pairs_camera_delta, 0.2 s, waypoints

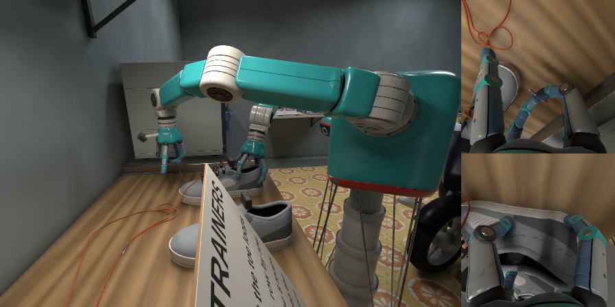R 55 82 758, -23 97 -1, 81 18 -55, 92, tips 0 -57 123, 59 0 123, 0 48 123, -54 0 123. L -200 34 765, 3 95 30, -100 1 7, 0, tips 0 5 111, 83 0 119, 0 -7 112, -76 0 122. Base. Camera 364, -3 -95 -30

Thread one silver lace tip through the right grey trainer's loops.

R: position x=+0 y=+1 z=+0 rotation rx=-0.3 ry=+0.2 rz=-0.3 grip=-15 thumb thumb_x=+0 thumb_y=+37 thumb_z=-6 index index_x=-47 index_y=-12 index_z=-9 middle middle_x=-2 middle_y=-35 middle_z=-10 ring ring_x=+48 ring_y=-11 ring_z=-14 | L: position x=-14 y=+35 z=-15 rotation rx=-0.3 ry=-6.8 rz=-1.7 grip=+1 thumb thumb_x=+0 thumb_y=-8 thumb_z=-7 index index_x=+0 index_y=+0 index_z=+0 middle middle_x=+0 middle_y=+15 middle_z=-12 ring ring_x=+2 ring_y=+0 ring_z=+1 | base forward=+0 left=+0 turn_left=+0.0
